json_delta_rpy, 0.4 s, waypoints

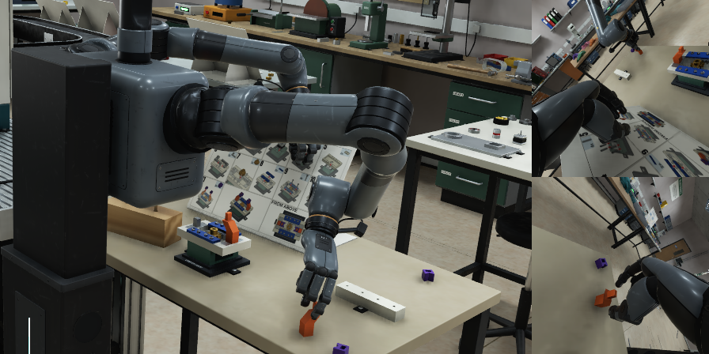R 206 -356 61, -29 11 -95, -64 -76 11, 23, tips 16 19 123, 26 73 125, 6 44 75, -13 40 67. L 560 5 208, 0 0 -100, 34 94 0, 19, tips 17 -29 123, 25 -64 125, 6 -64 125, -13 -41 67. Base. Camera -892 -1221 734, 71 64 -29, 69 -72 8

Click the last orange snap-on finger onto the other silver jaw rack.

{"right": {"position": {"x": 0.0, "y": -0.1, "z": -21.1}, "rotation": {"roll": 0.0, "pitch": -0.2, "yaw": -0.1}, "grip": 0.23, "thumb": {"thumb_x": 0.1, "thumb_y": -0.1, "thumb_z": 0.0}, "index": {"index_x": -0.4, "index_y": 0.1, "index_z": 0.0}, "middle": {"middle_x": 0.0, "middle_y": 0.0, "middle_z": 0.1}, "ring": {"ring_x": -0.1, "ring_y": 0.0, "ring_z": 0.1}}, "left": {"position": {"x": -0.3, "y": 0.1, "z": 0.1}, "grip": 0.20, "thumb": {"thumb_x": 0.1, "thumb_y": 0.4, "thumb_z": -0.1}, "index": {"index_x": -0.3, "index_y": -0.6, "index_z": 0.0}, "middle": {"middle_x": 0.0, "middle_y": 0.1, "middle_z": 0.0}, "ring": {"ring_x": -0.1, "ring_y": -0.2, "ring_z": 0.1}}}
